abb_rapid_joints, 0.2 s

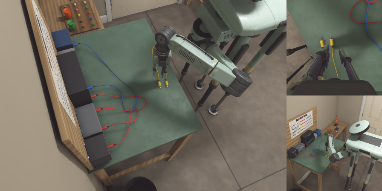R joints -88 109 57 138 -120 -101 -126, 497 83 80, 6 15 -99, 93 -36 0, 30. Torso joints 559. Base. Camera 858 616 1105, -21 -39 -90, -93 37 6
MoveAbsJ [-87.7,109.2,57.0,137.6,-119.7,-101.4,-125.7], vmax, fine, tool0;
g_MoveTo 29.6;
Set_torso [559.4];
Set_base [0.0,0.0,0.0];

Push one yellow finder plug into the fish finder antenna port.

MoveAbsJ [-89.0,109.8,59.1,139.3,-118.7,-100.1,-130.9], vmax, fine, tool0;
